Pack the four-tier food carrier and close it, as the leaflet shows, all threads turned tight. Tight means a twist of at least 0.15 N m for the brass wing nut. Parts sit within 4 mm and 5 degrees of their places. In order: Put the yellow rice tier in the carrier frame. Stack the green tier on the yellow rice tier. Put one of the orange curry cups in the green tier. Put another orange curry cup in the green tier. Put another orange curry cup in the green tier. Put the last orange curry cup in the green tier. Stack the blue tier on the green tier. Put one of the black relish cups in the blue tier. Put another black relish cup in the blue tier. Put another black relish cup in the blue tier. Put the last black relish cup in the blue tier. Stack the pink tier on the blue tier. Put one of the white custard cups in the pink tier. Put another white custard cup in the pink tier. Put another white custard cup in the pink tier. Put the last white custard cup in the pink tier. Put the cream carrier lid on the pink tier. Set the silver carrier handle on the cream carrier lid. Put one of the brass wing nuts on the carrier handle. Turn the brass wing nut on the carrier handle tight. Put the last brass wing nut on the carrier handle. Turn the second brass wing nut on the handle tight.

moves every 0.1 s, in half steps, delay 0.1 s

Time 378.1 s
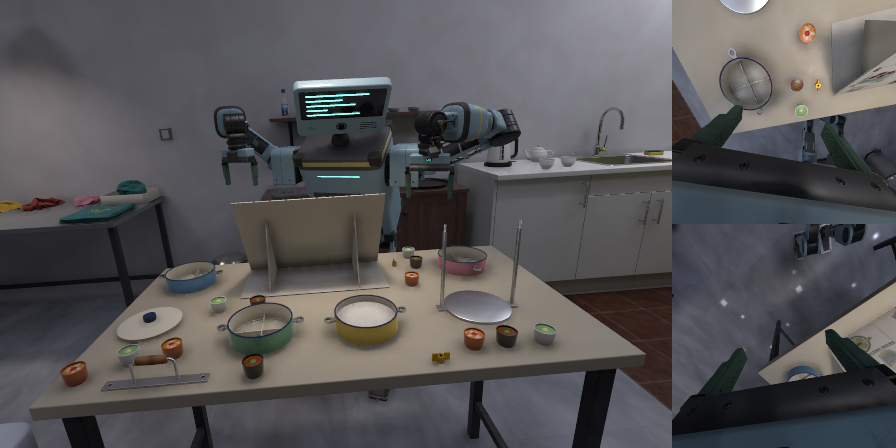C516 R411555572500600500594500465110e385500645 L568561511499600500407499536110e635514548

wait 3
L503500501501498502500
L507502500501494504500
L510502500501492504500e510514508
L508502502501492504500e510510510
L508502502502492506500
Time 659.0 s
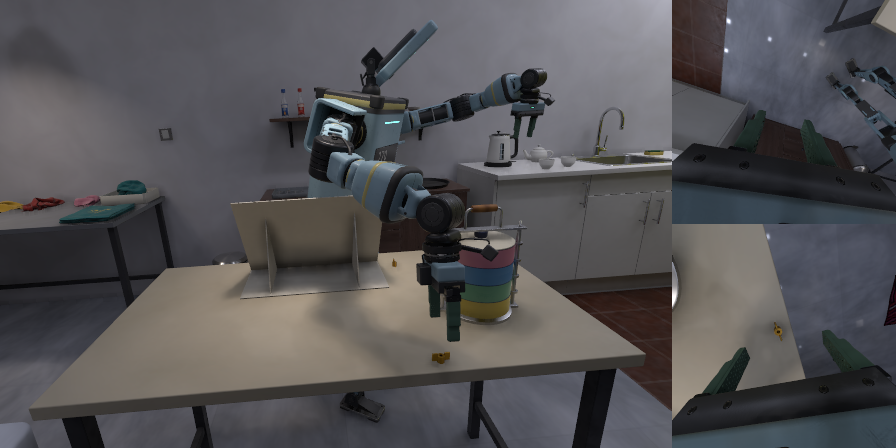C516 R547600396502598482504482402102e497523460 L686527612497599514402500481050e640496661

R499506503
hold
hold
hold
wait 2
R500510500500500500460
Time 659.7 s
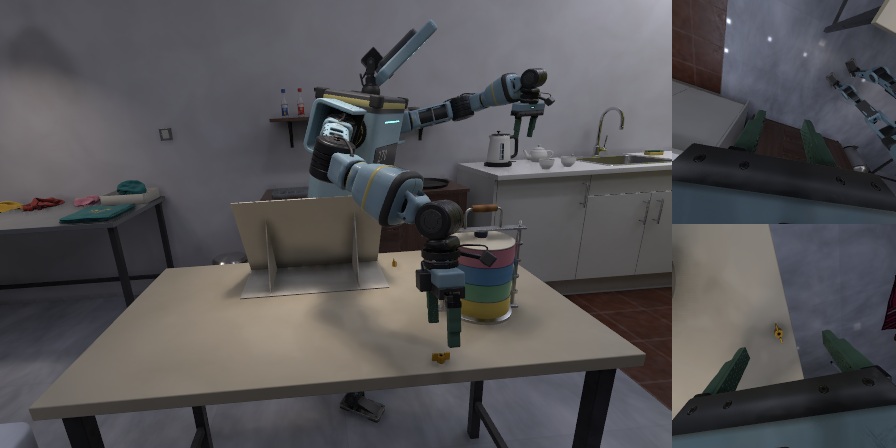C516 R547601396502598482506481402102e497523460 L686528612497599514402500481050e640496661

R499522498500500500460
R499538498500500500460
R497550499500500500460
R500548500499500498469
R500538500
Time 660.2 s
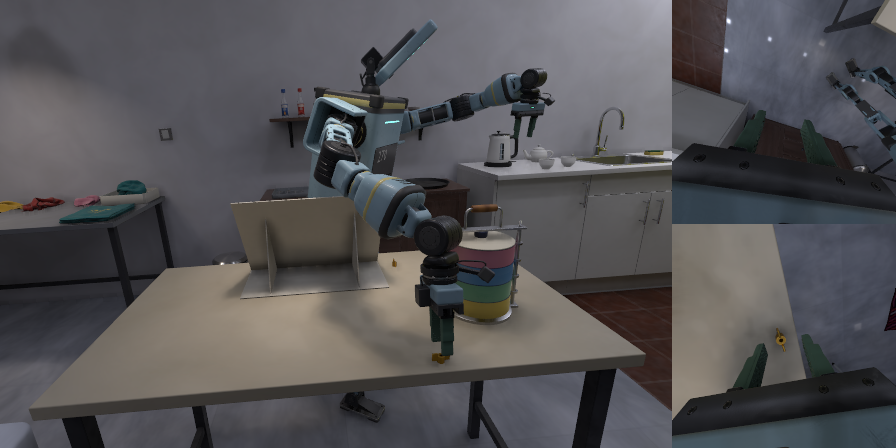C516 R547612396503598481505481402035e501528461 L686528612497599514402500481050e640496661

R500528500
R500518500
R500508500
hold
R500500500
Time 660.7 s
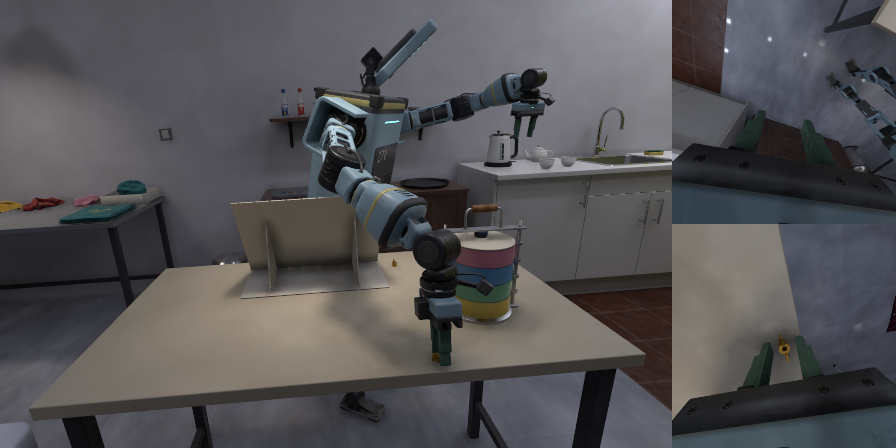C516 R547616396503598481505481402032e502530461 L686528612497599514402500481050e640496661

hold
R500500500500500500468
hold
hold
hold
hold
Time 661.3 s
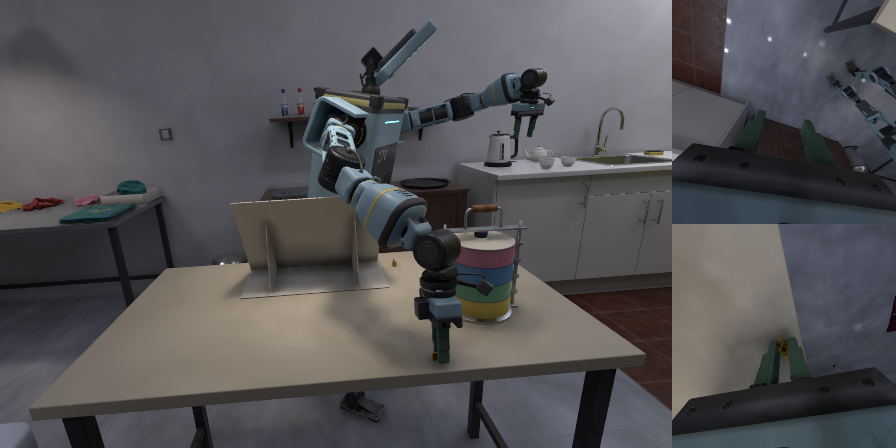C516 R547616396503598481505481402014e502530461 L686528612497599514402500481050e640496661

hold
R500488500
R500474500
R504458502
R515446507
R534430513
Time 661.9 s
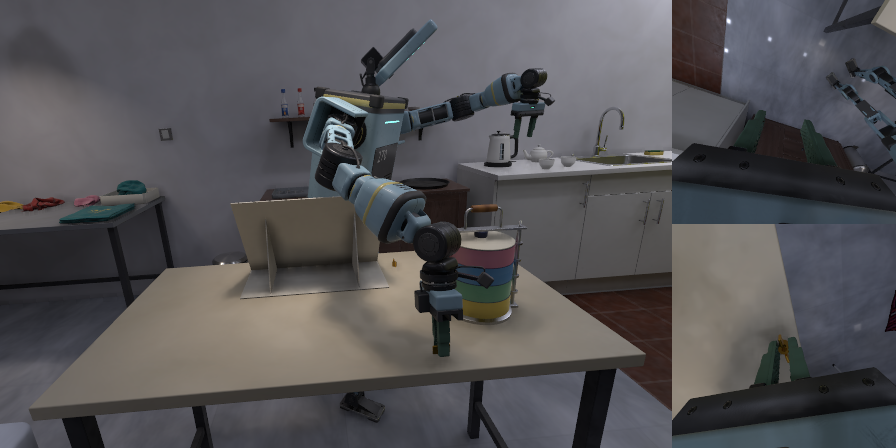C516 R548609396503598481505481402014e499526461 L686528612497599514402500481050e640496661

R550422519
R560418524
R567420526
R563428524
R554438521
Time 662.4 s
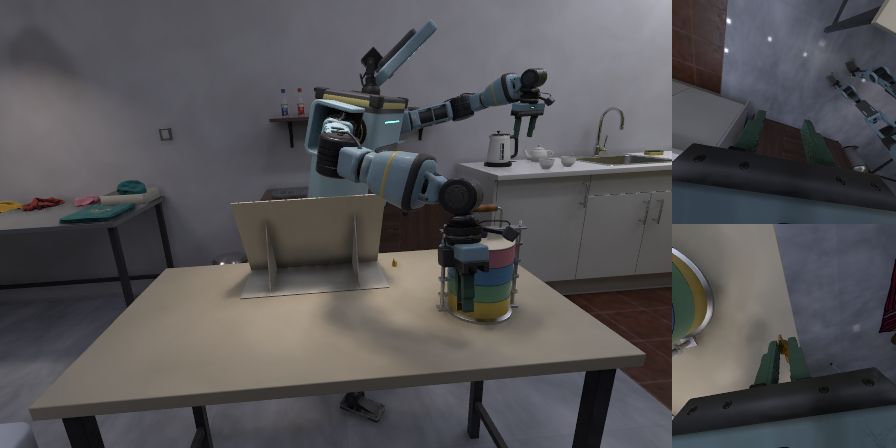C516 R563588402503598481505481402014e503519460 L686528612497599514402500481050e640496661

R537458515
R523474508
R511490505
R503498501
hold
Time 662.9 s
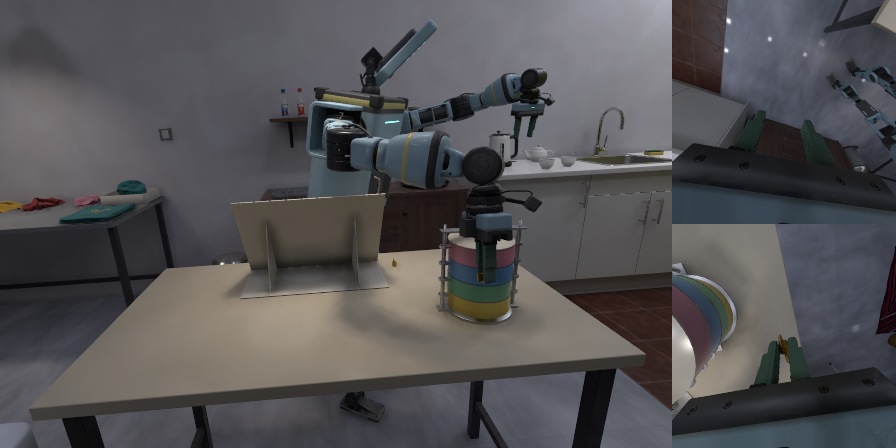C516 R570579405503598481506481402014e506518460 L686528612497599514402500481050e640496661

hold
B500500499
B502499492
B504498480
B507496465
B510495452
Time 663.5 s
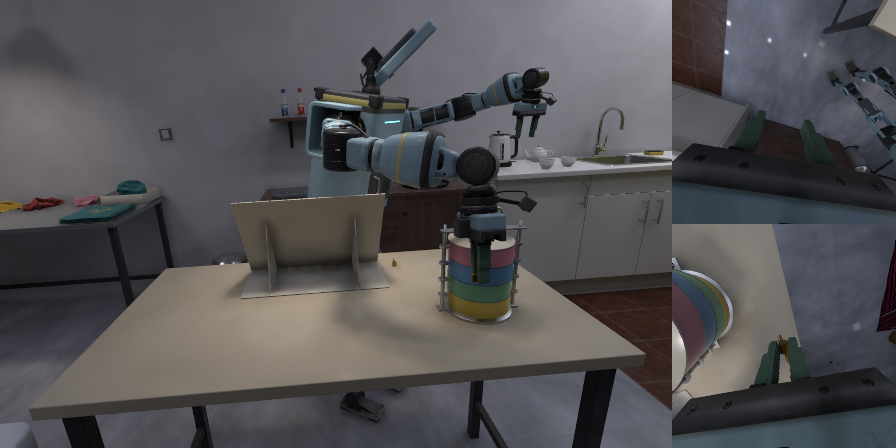C516 R563579403502598481502481402014e499518460 L687528605498599514401500485050e644496653

B513494441
B514492434
B515492430
B515492429
B515492431
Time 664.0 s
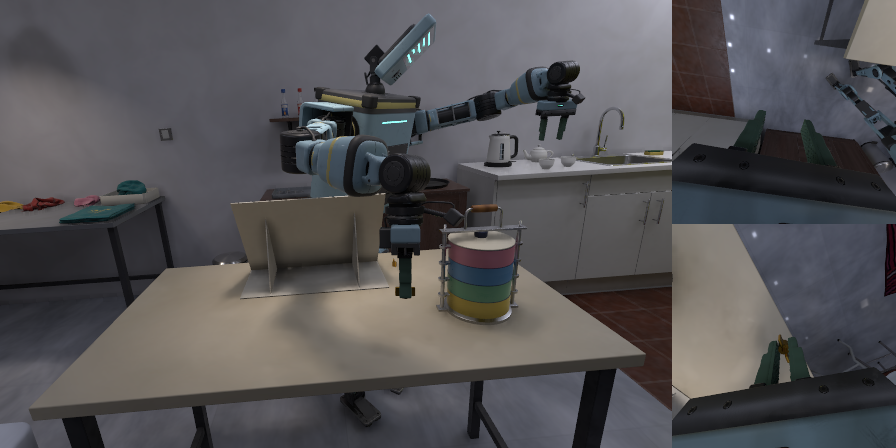C516 R518579392498598481478481404014e469518463 L688528558501599515400500509050e658496614

B514493436
B512494444
B509495455
B506496468
B504498482
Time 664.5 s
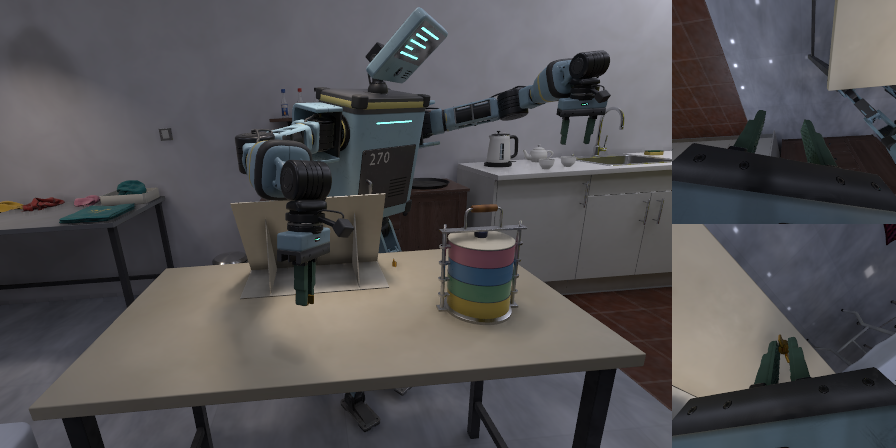C516 R478580392494598482458481411014e447518472 L679528518505599514405500530050e662496582

B502500492
B503501489
B506501475
R499500498 B509500460
B512500448
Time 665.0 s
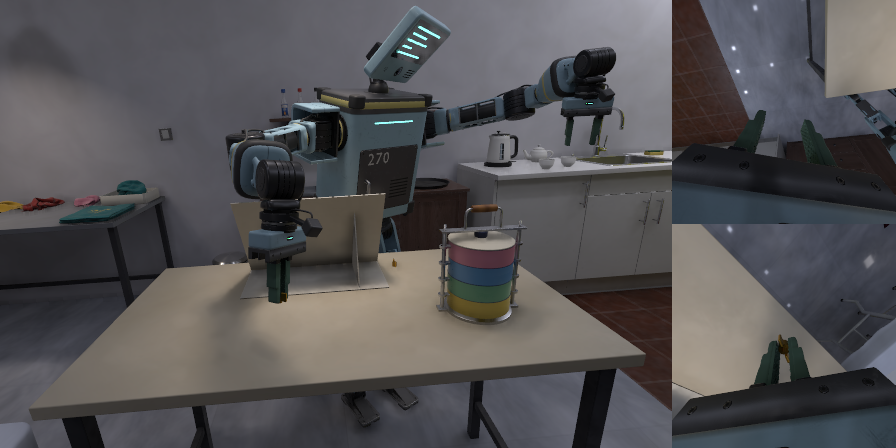C516 R465579395492598483452481415014e439518477 L675527507505599513407500537050e663496569

B515501439
B516501432
B517501428
B517501428
B516500432
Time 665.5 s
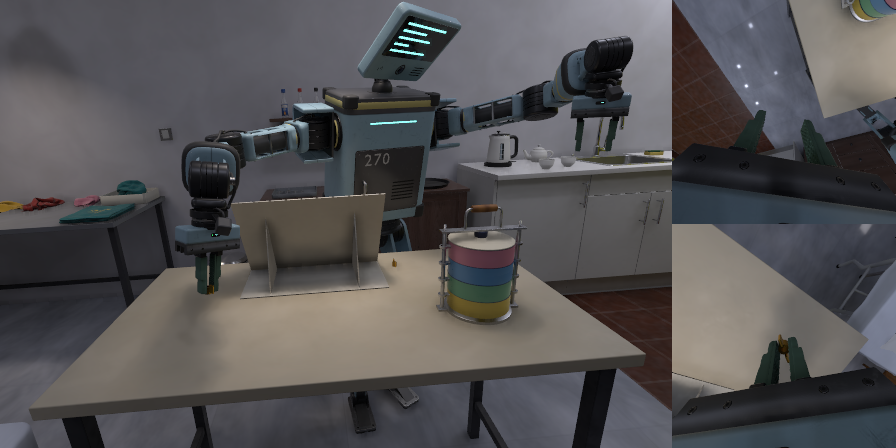C516 R425579411488598485432481429014e419518497 L656528466509599512419500559050e659496529

B514500438
B512501446
B510501456
B507500469
B504500484
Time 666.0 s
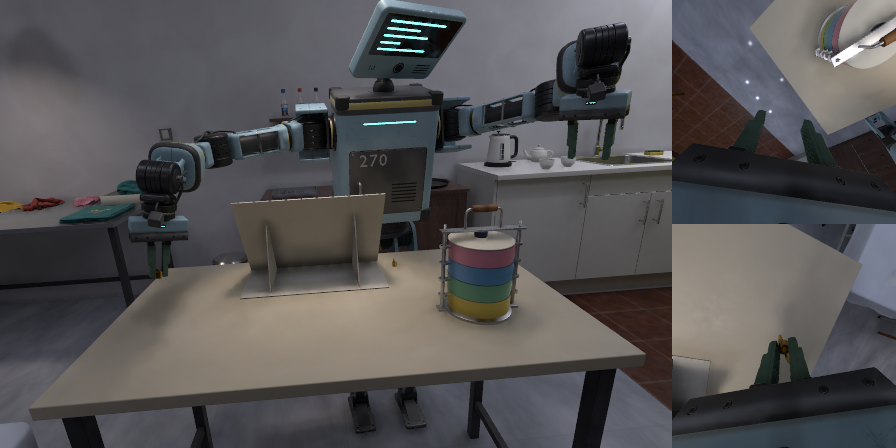C516 R395579431486598488419481445014e408518515 L632528438511599510433500575050e649496501

hold
hold
hold
hold
hold
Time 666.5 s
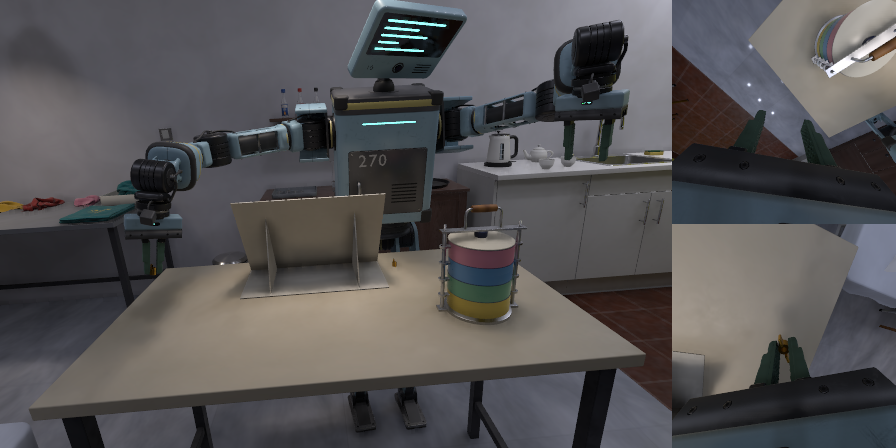C516 R393579433485598488418481446014e408518516 L630527436511599509434500576050e649496500

R512496499500496500500
R527488501500492500500
R552480501502484499500
R576474501502474499500
R598470500502464499500
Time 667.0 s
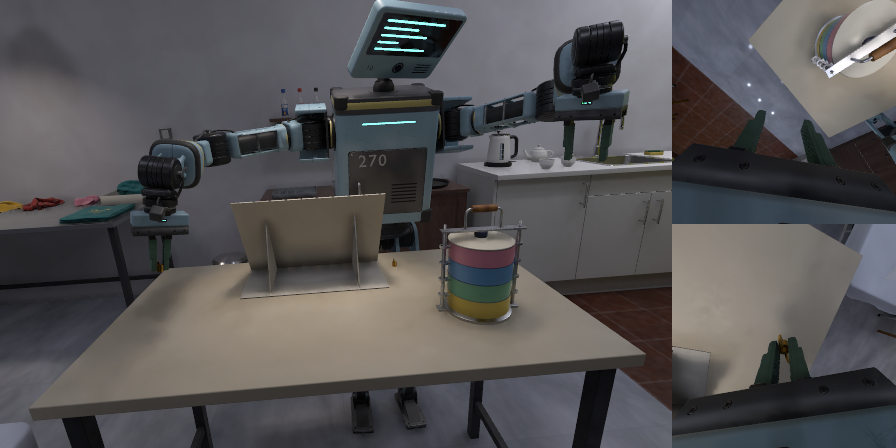C516 R401576433487598487423482439014e407517517 L630528436511599509434500576050e649496500

R609468502503458498500
R616468502503452498500
R618468501503448498500
R618470501503444498500
R619474503505442497500e520490469
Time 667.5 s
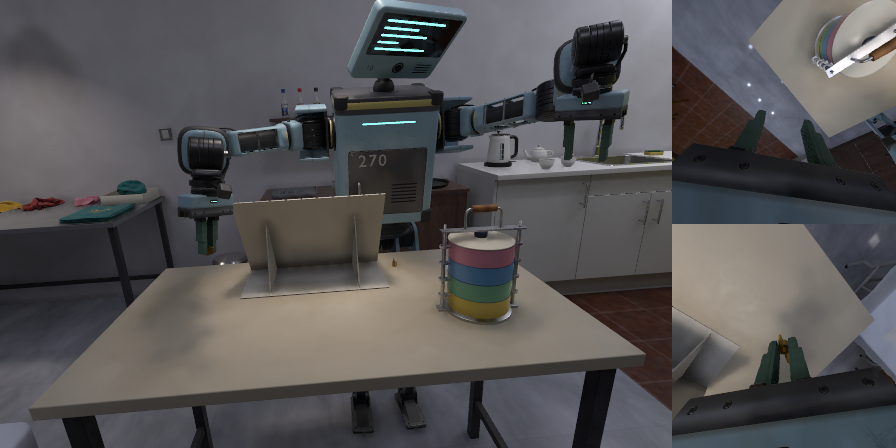C516 R432567434494599485457484411014e409515514 L630528436511599509434500576050e649496500

R619476503503440498500e525488463
R619478503504440499500
R619478503504438499500
R619482503506436501500
R619482503504436502500
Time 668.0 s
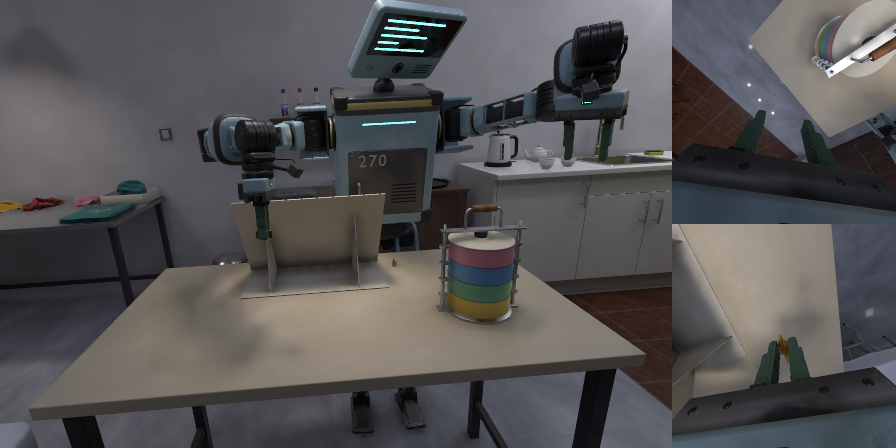C516 R465561435503599488514488402014e419513501 L630527436511599509434500576050e649496500

R620484504504436502500
R620486504504436502500
R620488504504436502500
R617490504504436502500e581486451
R617490504502438503500
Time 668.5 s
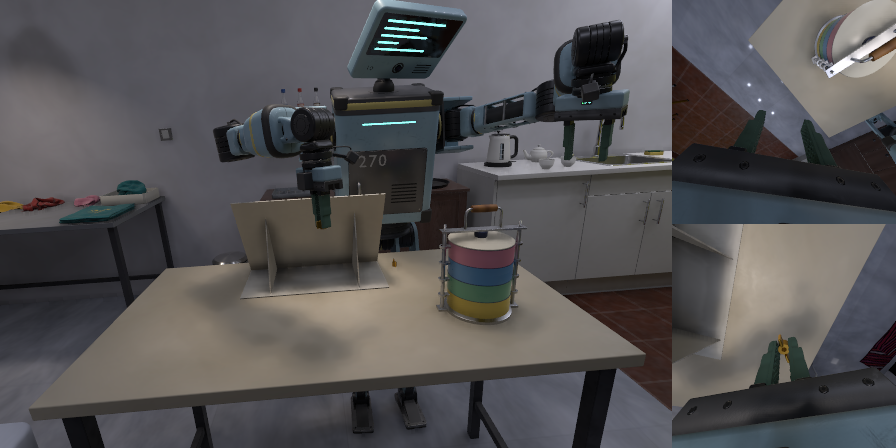C516 R498557436506600494569492428014e438511487 L630528436511599509434500576050e649496500

R617492504501440504500
R618498505501442504500
R619498503502444503500
R619498503501448504500
R617502504499452503500
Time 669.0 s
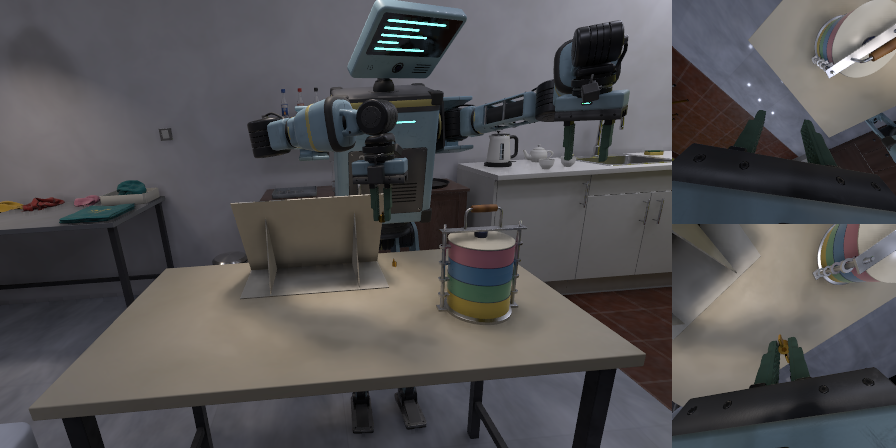C516 R531556438504600499597496476014e467509478 L630528436511599509434500576050e649496500

R614504503499454503500
R603506501499462503500
R587506503498470501500
R560506502498480501500
R537504501498490501500
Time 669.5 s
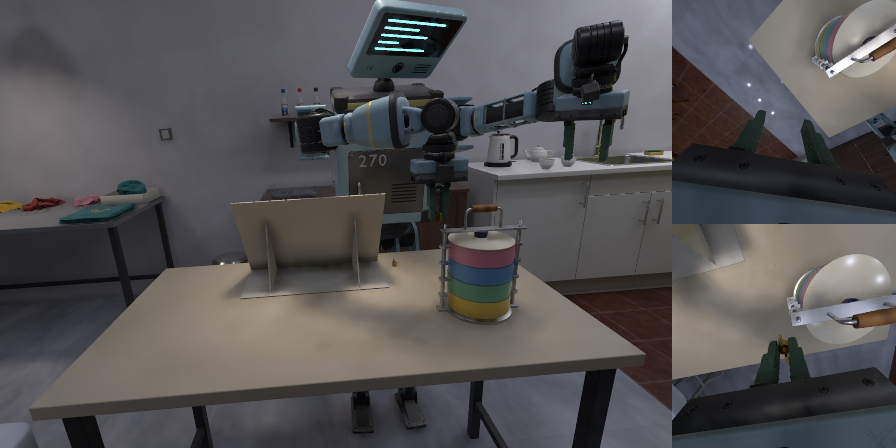C516 R559557439501600500599499512014e493508479 L630528436511599509434500576050e649496500

R517502500500496500500
hold
hold
hold
hold
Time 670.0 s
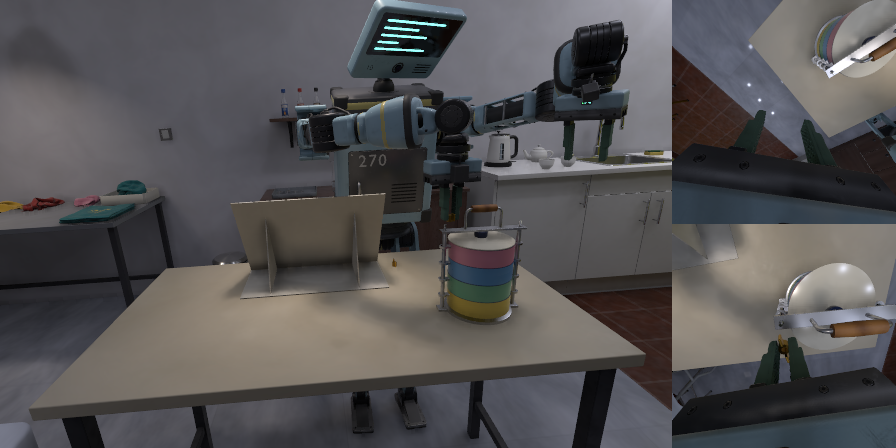C516 R562558439501600499599499515014e496508479 L630528436511599509435500576050e649496500

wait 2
R497502507
R497504517
R496506522
R495508525
R498510518
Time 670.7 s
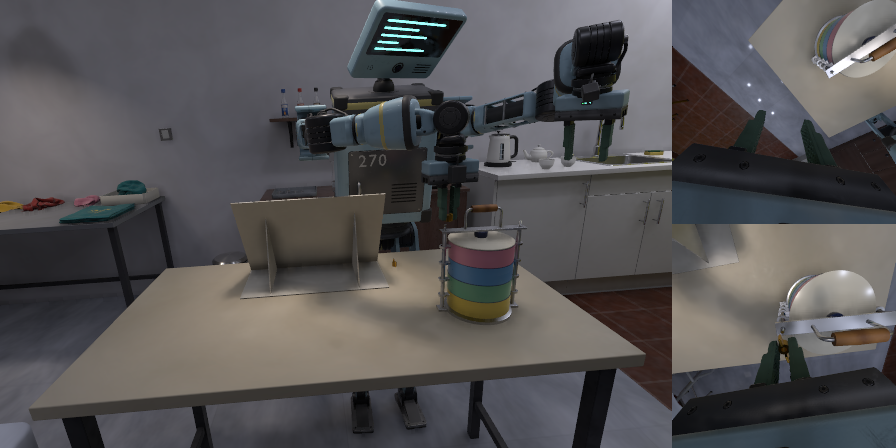C516 R561559442501600499599499515014e492509478 L630528436511599509434500576050e649496500

R498510508
R499506503502500499500
hold
hold
hold
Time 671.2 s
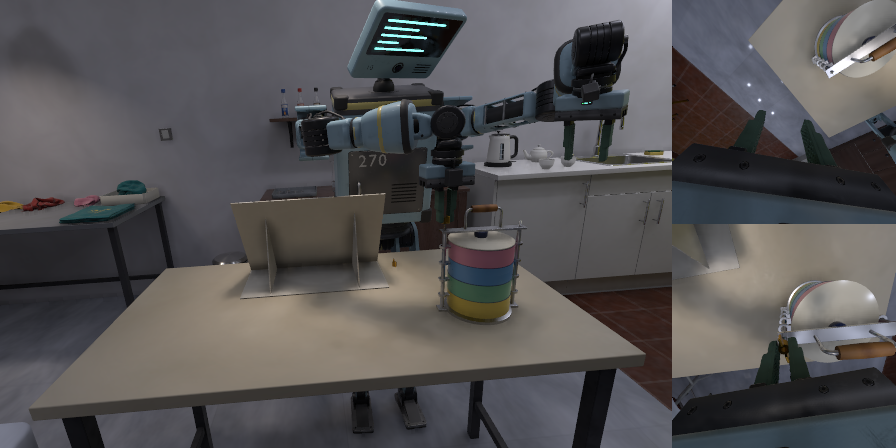C516 R561560444501600500599499515014e491510478 L630528436511599509434500576050e649496500

R502502499
R502504499
R501506502
R500508500498500501500
R500512500
R500512500
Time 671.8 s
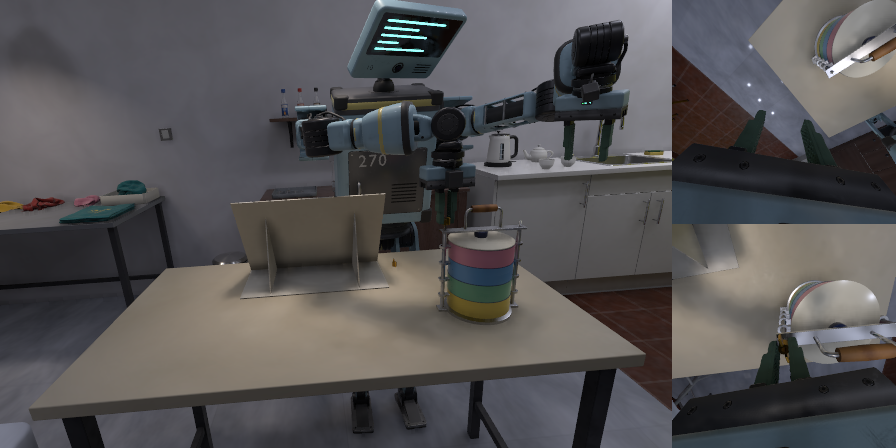C516 R561562444501600499599499515014e491511478 L630528436511599509434500576050e649496500

R500508500
hold
hold
R500500500500510500500
R500500500500528500500
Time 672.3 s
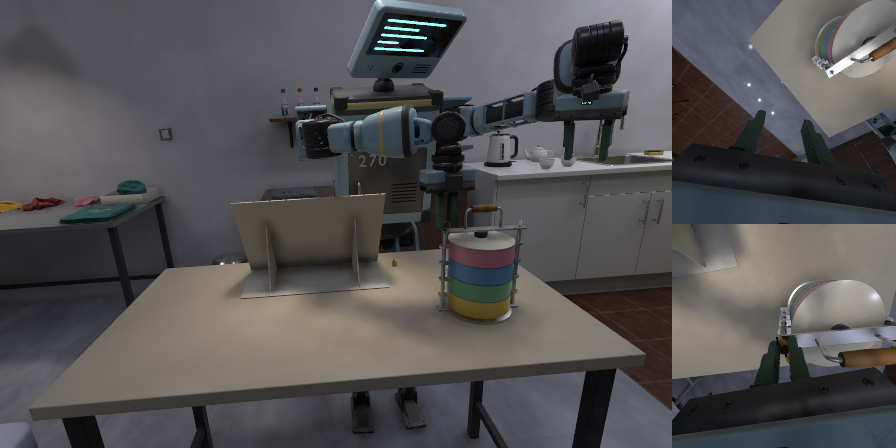C516 R561563444501600499599499514014e491512478 L630528436511599509435500576050e649496500

R502500499500562500500
R502500499499592498500
R502500499499604498500
R502500499501608497500
R502500499501608497500
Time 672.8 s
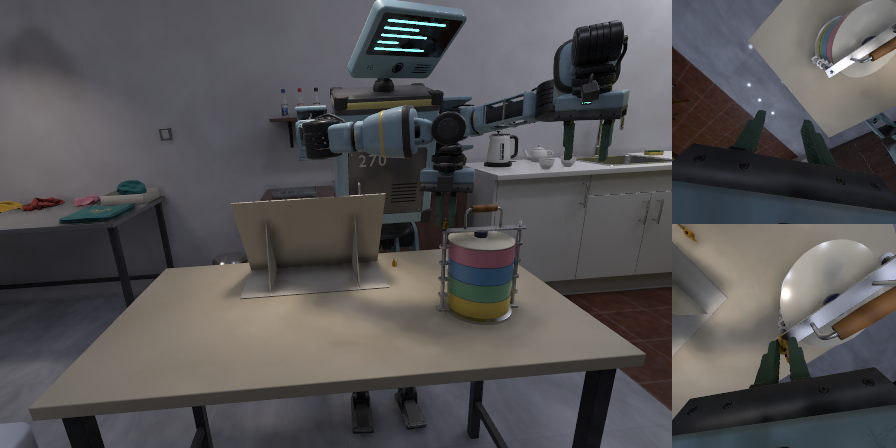C516 R561563444501600499583499444014e492512478 L630527436511599509435500576050e649496500

R502500499499608498500
R501500497500608500500
R501500497500610500500
R501500497499610498500
R501502497499608498500
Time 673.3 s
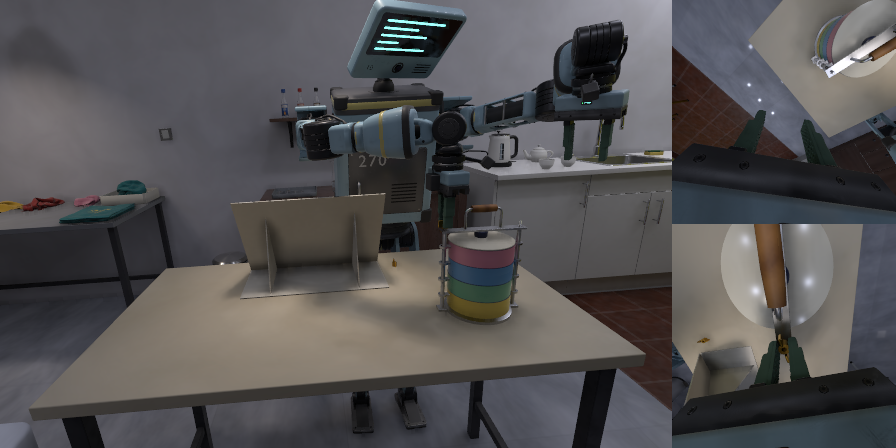C516 R561563444501600500494500400014e492513478 L630528436511599509434500576050e649496500

R501502497499608498500
R501500497499608498500
R501500497499608498500
R501500497499610498500
R501500497499610498500
